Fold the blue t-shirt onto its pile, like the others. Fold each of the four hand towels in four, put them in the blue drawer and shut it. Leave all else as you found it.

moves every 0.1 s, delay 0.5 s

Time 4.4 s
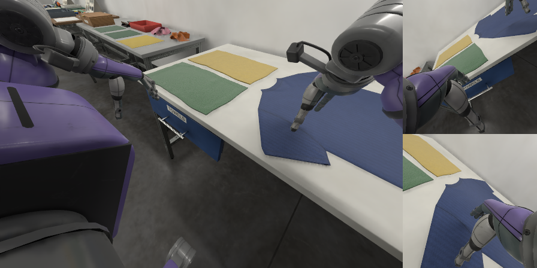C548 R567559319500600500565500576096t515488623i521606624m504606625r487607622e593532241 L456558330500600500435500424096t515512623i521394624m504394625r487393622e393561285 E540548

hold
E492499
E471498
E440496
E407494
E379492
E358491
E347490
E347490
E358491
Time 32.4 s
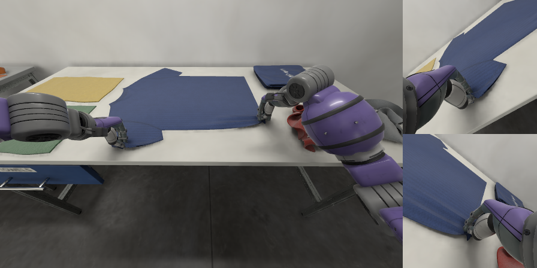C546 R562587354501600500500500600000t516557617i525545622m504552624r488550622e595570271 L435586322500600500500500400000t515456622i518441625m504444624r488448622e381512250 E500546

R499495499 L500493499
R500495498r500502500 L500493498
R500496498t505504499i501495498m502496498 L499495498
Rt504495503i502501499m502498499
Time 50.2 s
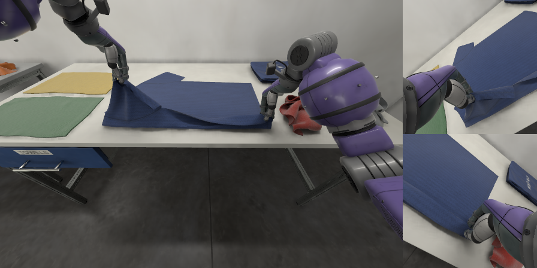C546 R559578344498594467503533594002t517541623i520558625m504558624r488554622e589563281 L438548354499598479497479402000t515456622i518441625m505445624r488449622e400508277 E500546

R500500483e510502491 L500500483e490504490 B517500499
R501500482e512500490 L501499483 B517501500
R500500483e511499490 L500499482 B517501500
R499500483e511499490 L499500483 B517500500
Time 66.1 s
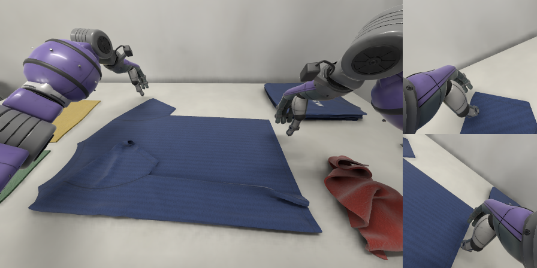C546 R561565322499598483505517598046t515517625i521577626m504577626r487577621e614543263 L439569387515599501503501400045t515483625i521423625m504423626r488422622e419541292 E500546

hold
hold
R501506510502500500500 L500507501
R502512520504500500500 L500514501
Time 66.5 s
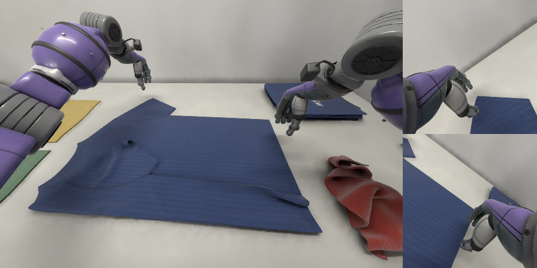C546 R561565322499599483505517598046t515517625i521577626m504577626r487577621e614543263 L442564388502600500495500400045t515483625i521423625m504423626r488422622e422538294 E500546

R502516524504500500500 L500518502
R502516525505500500500 L500518502
R502516524505500500500 L500518502
R502515524505500500500i500499500 L500518501e499506500
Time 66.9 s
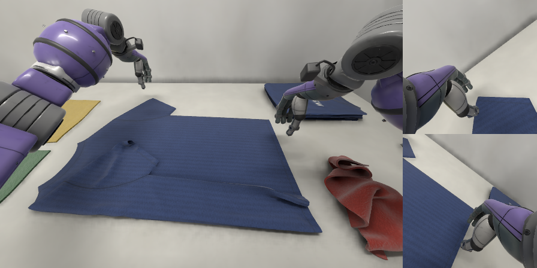C546 R561565322499599483505517598046t515517625i521577626m504577626r487577621e614543263 L442564388500600500494500400045t515483625i521423625m504423626r488422622e423537294 E500546

R502515524506500499500 L500518501e498505499
R502515524506500499500t500501500 L500517502
R502515524505501500500 L500518502
R502514522505501500500 L500517501
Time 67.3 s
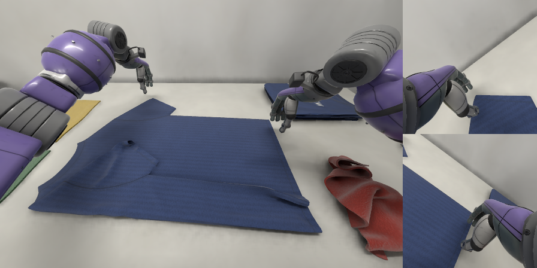C546 R562572333499599489505511599046t515517625i521577626m504577626r487577621e612547265 L442571389500600500494500400045t515483625i521423625m504423626r488422622e424541294 E500546

R501511514 L500512501
R500508506 L500507500
R500507502 L500506500
R500507501 L500506500
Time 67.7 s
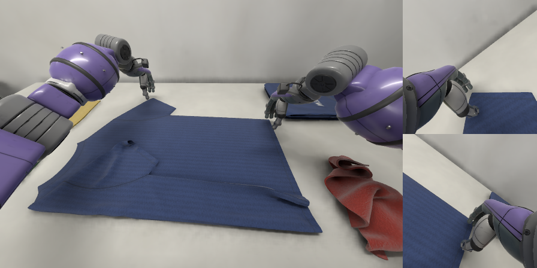C546 R563578344500600496505503600045t515517625i521576626m504577626r487577621e609551267 L442579390500600500494500400045t515483625i521423625m504423626r488422622e424544294 E500546

R500507501 L500506500
R500507501 L500505500
R500507501 L500505500
R500506501 L500505500
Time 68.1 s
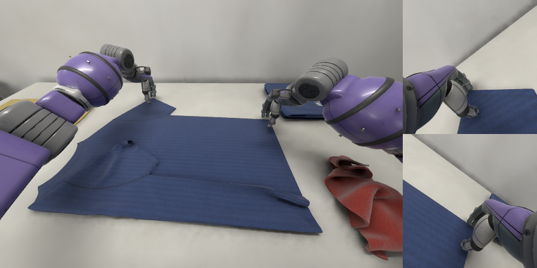C546 R563583349500600500506500600044t515517625i521576626m504577626r487577621e608553268 L442584390500600500494500400045t515483625i521423625m504423626r488422622e424546293 E500546

R500504500
R500502500
L500502500t500499500i499500500
hold
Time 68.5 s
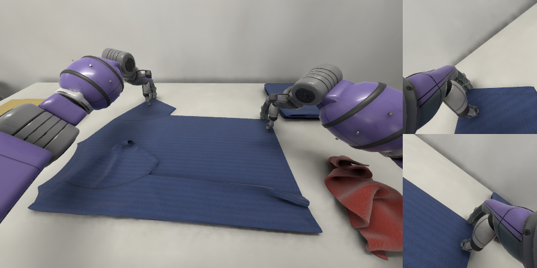C546 R563586349500600500506500600044t515517625i521576626m504577626r487577621e608554267 L442586390500600500494500400045t515483625i521423625m504423626r488422622e424547293 E500546

Rt500501500i500498500m500499500r500499500 Lt500498500i499501500m500502500r500501500
Rt500504500r500494500 L500502499t500496500i500502500r500506500
R500502499t501509499i500495499m500497499r500493500 Lt501490498i500505499m500503499
R500502498t501515498i500492499m500496499 L500502498t501485497i500508499m500504499r500506500
R500501497t501515497i500492498m500495499r500496500 L500502498t501485497i500508499m500505499
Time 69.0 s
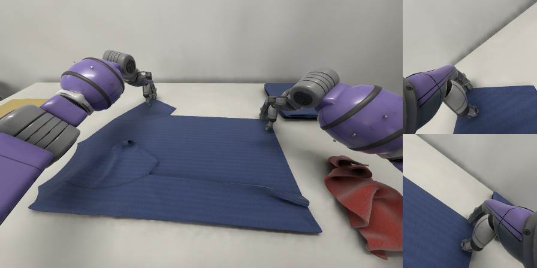C546 R563587350500600500506500600044t515517625i521576626m504577625r487577621e608554267 L442587390500600501494501400045t515483625i521423625m504423625r488422622e424547293 E500546

R500501497t501512498i500493499m500495500r500497500 L500501498i500506499r500503500
R500501498t500508498i500494499m500495500r500496500 L499501498t500494499i500505499m500504500r500504500
R500500498m500496500r500496500 L499501497t500496500i500504500m500504500r500504500
R500500498t500505499i500496500m500496500r500496500 Lt500496500i500504500m500504500r500504500
R500501498i500496500m500497500r500496500 L500500498t500496500i500504500m500503500r500503500
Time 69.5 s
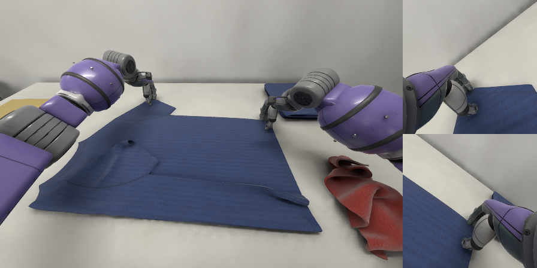C546 R563587349500600500506500600030t516527624i521570625m504574625r487571621e608554267 L442587389500600501494501400029t516472623i521429625m504427624r488429622e423548293 E500546

R500501498t500504500m500497500r500497500 L500500498t500496499i500504499m500504500r500504500
R500500498t500503499i499496499m500497499r500497500 L500501498t500496499i500504499r500504500
R500500498t500504499i499496499m500497499r500497500 L500501498t500496499i500504500m500504500r500504500
R500500498m500497500r500497500 L500500498
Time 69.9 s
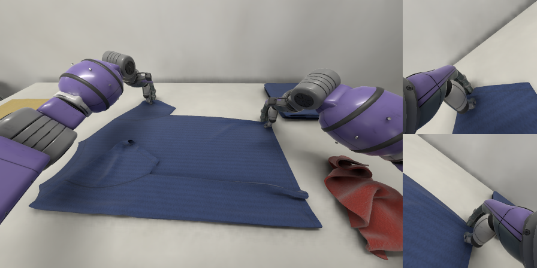C546 R563587348500600500506500600015t516536622i521564624m504568624r487567621e609554266 L442587388500600500494500400016t516465622i521435624m504431624r488433622e422548292 E500546

R500500498 L500500498i500502500m500502500r500502500
R500500498t500502500i500498500r500498500 L500501498t500497499i500503499m500502500r500502500
R500500498t500503500i500497500m500498500r500498500 L500501498m500502500r500502500
R500500498 L500500498m500502500r500502500
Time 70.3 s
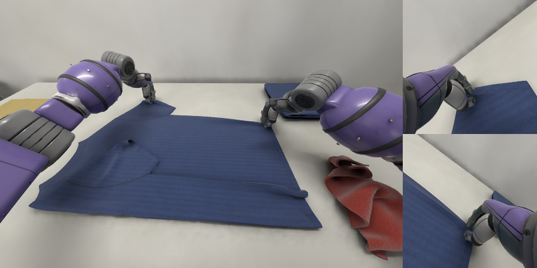C546 R563587347500600500506500600006t516540621i521560624m504564624r487562621e609554266 L442587387500600500494500400006t516460621i520440623m504437624r488438622e421549291 E500546

R500501498t500504499i500496499m500498500r500498500 L500500498t500497500
R500501498i500495499m500498500r500498500 L500500498i500503500m500501500
R499500498t500505499m500498500r500498500 L500501498t500496499m500501500r500501500
Rr500498500 L500501498i500504499m500502500r500502500
